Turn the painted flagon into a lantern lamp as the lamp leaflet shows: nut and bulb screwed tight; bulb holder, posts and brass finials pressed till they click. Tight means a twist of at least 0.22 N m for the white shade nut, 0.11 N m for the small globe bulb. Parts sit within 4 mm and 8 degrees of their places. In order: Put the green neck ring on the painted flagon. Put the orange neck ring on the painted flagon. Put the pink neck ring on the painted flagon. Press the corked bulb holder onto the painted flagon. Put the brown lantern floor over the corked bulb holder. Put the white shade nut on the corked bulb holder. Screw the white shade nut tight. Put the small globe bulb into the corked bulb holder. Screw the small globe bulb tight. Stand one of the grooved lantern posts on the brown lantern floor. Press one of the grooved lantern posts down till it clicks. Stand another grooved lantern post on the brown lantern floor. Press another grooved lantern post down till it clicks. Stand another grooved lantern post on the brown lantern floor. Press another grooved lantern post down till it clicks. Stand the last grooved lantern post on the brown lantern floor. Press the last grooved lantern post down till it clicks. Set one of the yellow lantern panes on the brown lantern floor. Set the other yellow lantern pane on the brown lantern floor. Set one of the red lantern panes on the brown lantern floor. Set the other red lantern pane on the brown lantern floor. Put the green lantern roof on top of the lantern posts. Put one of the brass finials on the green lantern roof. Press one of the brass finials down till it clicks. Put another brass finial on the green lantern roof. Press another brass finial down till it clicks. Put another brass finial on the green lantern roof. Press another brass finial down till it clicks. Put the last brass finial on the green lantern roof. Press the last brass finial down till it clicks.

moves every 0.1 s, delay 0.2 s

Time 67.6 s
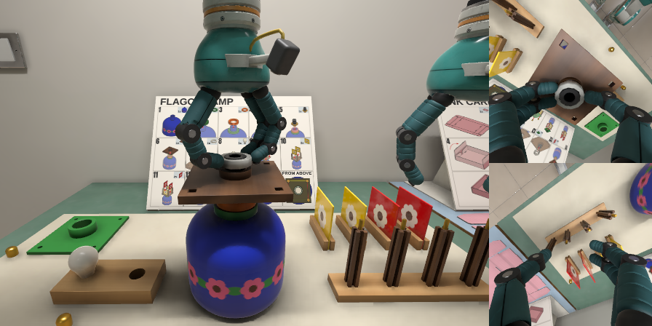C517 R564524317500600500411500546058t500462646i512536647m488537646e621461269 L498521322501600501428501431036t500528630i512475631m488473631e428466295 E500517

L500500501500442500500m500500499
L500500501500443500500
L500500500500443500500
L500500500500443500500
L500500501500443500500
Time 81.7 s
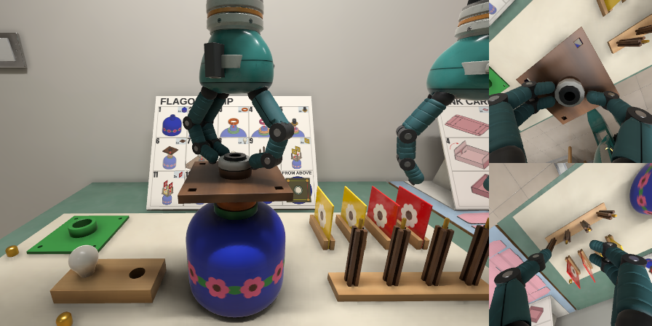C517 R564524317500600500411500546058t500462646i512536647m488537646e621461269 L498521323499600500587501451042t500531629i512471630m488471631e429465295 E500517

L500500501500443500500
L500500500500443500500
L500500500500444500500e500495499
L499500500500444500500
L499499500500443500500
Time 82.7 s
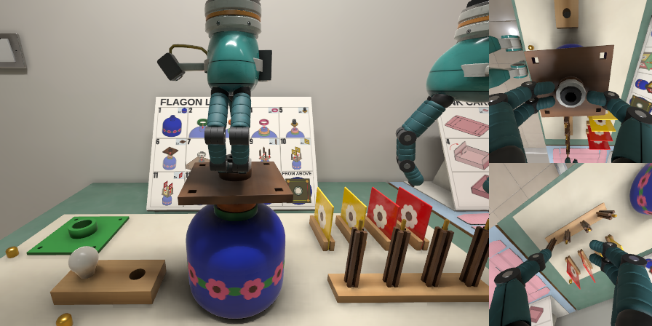C517 R564524317500600500411500546058t500462646i512536647m488537646e621461269 L498521323500600499496501600042t500531629i512471630m488471631e429463295 E500517

L500500499500447500500
L500500499500467500500
L500500500500488500500
L500500500
hold
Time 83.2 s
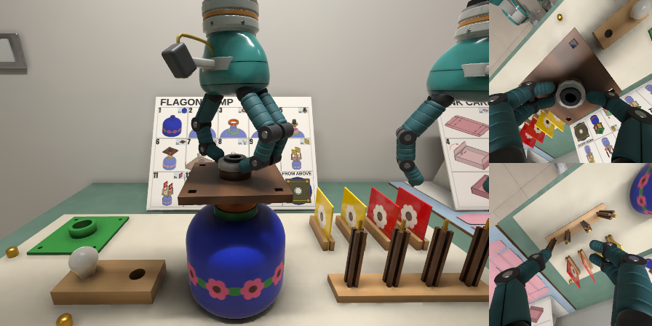C517 R564524317500600500411500546058t500462646i512536647m488537646e621461269 L498521322501600499424501565042t500531629i512471630m488471631e428462295 E500517

Lt500495500i500504500m500504500
L500500500500501500500t500494500i500505500m500505500
L500501500m500505500
L500501500500502500500t500501500i500505500m500501500
Li500505500
L500501500500502500500t500498498i500502499m500503498
L500501500500505500500t500490496i500506497m500508497
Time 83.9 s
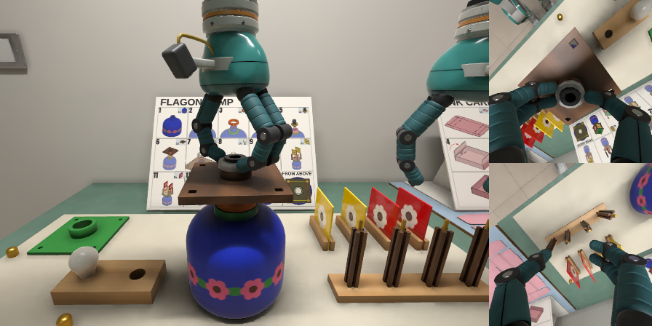C517 R564524317500600500411500546058t500462646i512536647m488537646e621461269 L498521323501600500425501566035t500527630i512475631m488474631e428462295 E500517

L500501501500522500500t500488495i500507496m500510496
L500500501500540500500
L501500501500548500500t500488496i500509497m500511497
L501500500500550500500t500486495i500511496m500512496
L501500500500550499500t500485493i500512495m500513495
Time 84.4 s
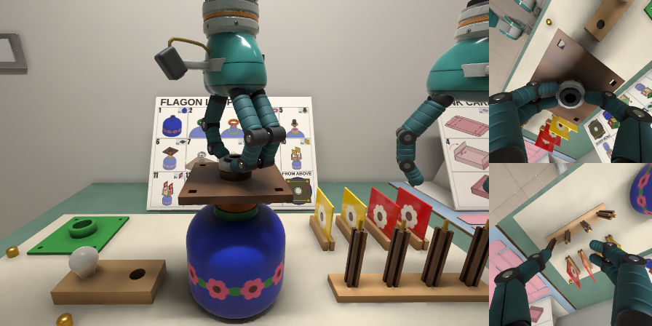C517 R564524317500600500411500546058t500462646i512536647m488537646e621461269 L498522323501600499450501586034t500527629i512477630m488475630e428463295 E500517

L501501500500550499500t500484493m500514495
L501501500500550500500i500513494
L502501500500550500500
L502501499500550500500
L502501499500550500500
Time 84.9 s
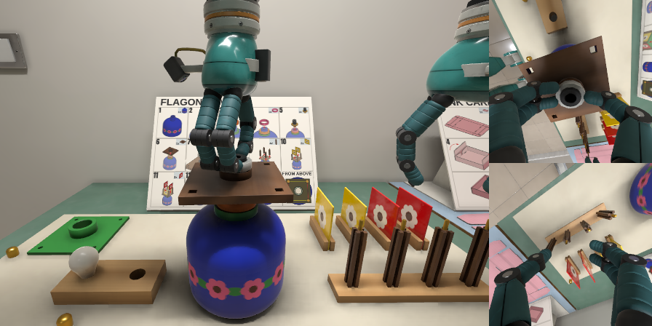C517 R564524317500600500411500546058t500462646i512536647m488537646e621461269 L498522323500600499539501592033t500527629i512477630m488476630e429464295 E500517

L502501499499550500500
L502501499499550500500
L502501498500550500500
L501501498500548500500
L501501498500536500500
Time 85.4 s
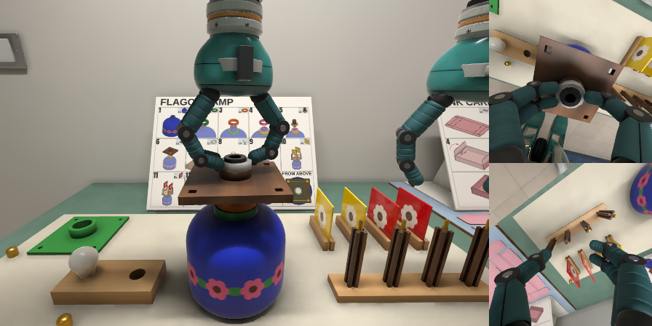C517 R564524317500600500411500546058t500462646i512536647m488537646e621461269 L498522323499600499597501524033t500527629i512477630m488476631e430465295 E500517

L501501498500522500500
L501501498500516500500
L501501498500514500500
L501501498500514500500
L501501498500514500500
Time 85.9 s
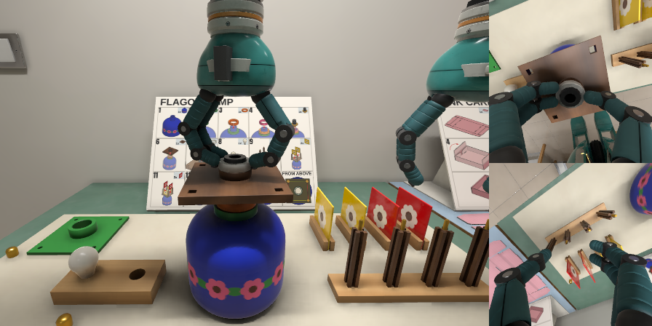C517 R564524317500600500411500546058t500462646i512536647m488537646e621461269 L498522323499600501594501465033t500527629i512477630m488476631e430466295 E500517

L501501498500514500500
L500501498499514500500
L500501498499514500500
L500501498500514500500
L500501498500514500500
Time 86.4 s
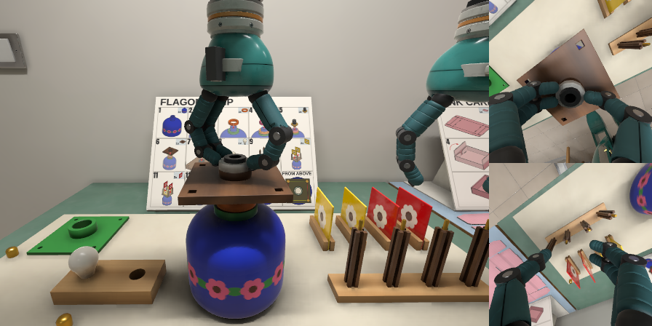C517 R564524317500600500411500546058t500462646i512536647m488537646e621461269 L498522323499600501581501442033t500527629i512477630m488476631e430466295 E500517

L500501498500514500500
L500501498500514500500
L500501498500514500500
L500501498500514500500
L500501498500514500500
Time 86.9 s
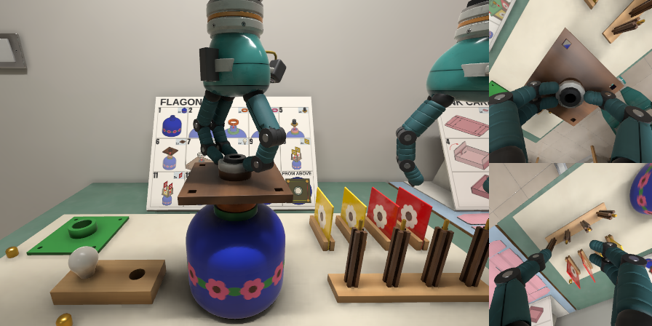C517 R564524317500600500411500546058t500462646i512536647m488537646e621461269 L498522323500600501563501423033t500527629i512477630m488476631e429466295 E500517

L500501498500514500500
L500501498500514501500
L500501498500514501500
L500501498500514500500
L500501498500514500500
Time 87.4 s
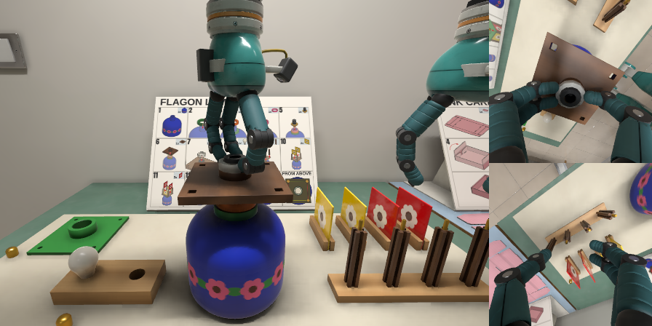C517 R564524317500600500411500546058t500462646i512536647m488537646e621461269 L498522323499600501541501409033t500526629i512477630m488476631e429466295 E500517

L500501498500514500500
L500501498500515500500
L499501498500515500500
L499501498500514500500
L499501498500514500500
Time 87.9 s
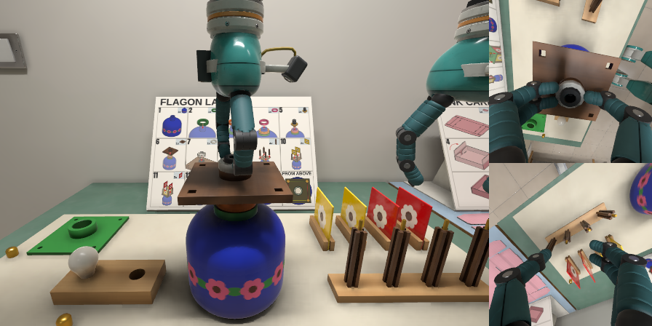C517 R564524317500600500411500546058t500462646i512536647m488537646e621461269 L498522323500600501515501401033t500526629i512477631m488475631e429466295 E500517

L499501498500514500500
L499501499500514500500
L499501499500514500500
L499501499500514500500
L499501499500514500500
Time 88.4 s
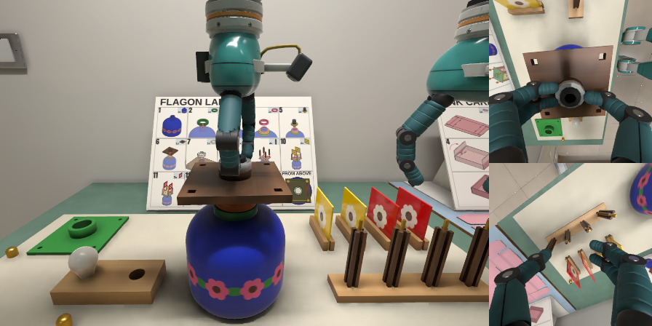C517 R564524317500600500411500546058t500462646i512536647m488537646e621461269 L498522323500600502489502401033t500526629i512477631m488476631e429467295 E500517

L499501499500514500500
L499501499500511500500
L500500500500497500500
hold
hold
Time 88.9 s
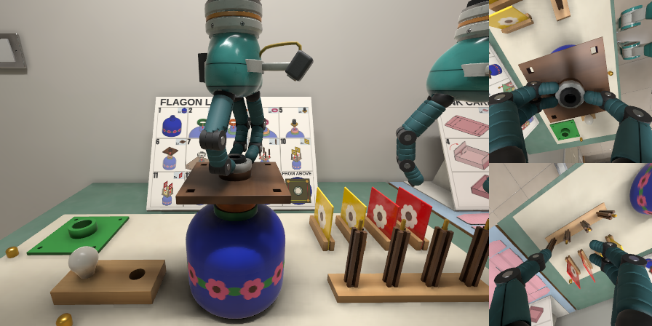C517 R564524317500600500411500546058t500462646i512536647m488537646e621461269 L498522323500600501466501406033t500526629i512477631m488476631e429467295 E500517

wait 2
Lt500489495i500510495m500510496
L500499500t500497499i500503499m500503499
Lt500501500i500499500m500499500
Lt500502500i500497500m500498500
Lt500504500i500496500m500497500
L500499500t500505500i500495500m500496500
L500494500500499500500i500495500m500495500
